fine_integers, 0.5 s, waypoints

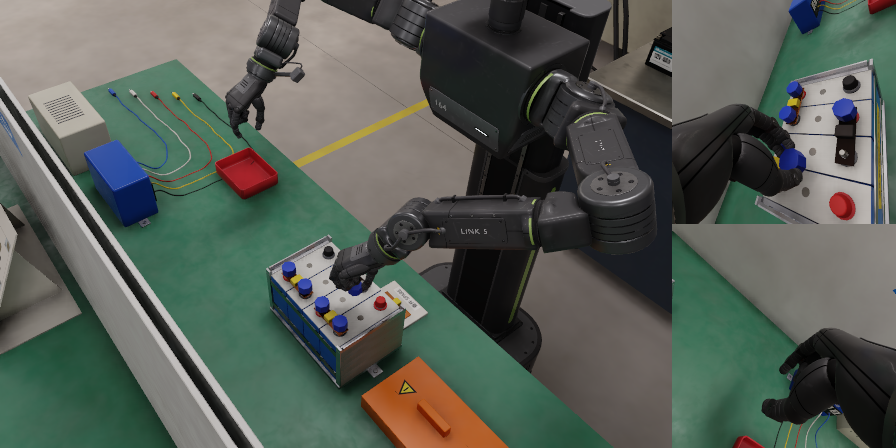R 465 -286 269, 0 0 -100, 100 1 0, 21, tips 13 16 105, 13 62 105, 5 36 62, -8 34 56, -18 33 50. L 499 128 185, -2 3 -100, -70 71 3, 20, tips 12 -23 104, 20 -55 105, 5 -56 105, -9 -36 47, -18 -35 43. Base. Camera 959 684 1055, -42 -57 -71, -80 60 0
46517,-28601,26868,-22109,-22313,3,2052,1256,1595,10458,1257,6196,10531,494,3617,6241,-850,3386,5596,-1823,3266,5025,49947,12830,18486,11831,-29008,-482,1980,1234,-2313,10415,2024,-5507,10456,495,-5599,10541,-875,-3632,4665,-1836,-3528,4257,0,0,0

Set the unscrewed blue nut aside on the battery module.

46535,-28678,26818,-22243,-22240,28,2048,1248,1615,10457,1313,6208,10558,486,3625,6185,-863,3369,5561,-1793,3300,5021,50897,13155,15774,283,-31411,-17,530,1326,-3600,10076,1859,-5057,10374,516,-4842,10285,-886,-3654,4633,-1748,-3379,4417,-6,18,1
